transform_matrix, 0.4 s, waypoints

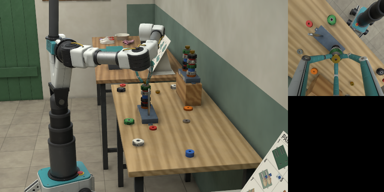R 465 -203 191, 0 0 -100, 5 100 0, 28, tips 0 -21 198, 17 12 199, -16 10 199. Base. Camera -484 -2219 917, 40 85 -34, 91 -42 0
matrix: -0.999 0.048 0.002 0.465 0.048 0.999 0.004 -0.203 -0.002 0.004 -1.000 0.191; gripper: 0.028; thumb: 0.000 -0.021 0.198; index: 0.017 0.012 0.199; middle: -0.016 0.010 0.199
base: 0.000 0.000 0.000

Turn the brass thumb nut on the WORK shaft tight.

matrix: -0.556 -0.831 -0.005 0.465 -0.831 0.556 0.005 -0.203 -0.001 0.007 -1.000 0.191; gripper: 0.035; thumb: 0.000 -0.024 0.198; index: 0.021 0.012 0.199; middle: -0.020 0.012 0.199
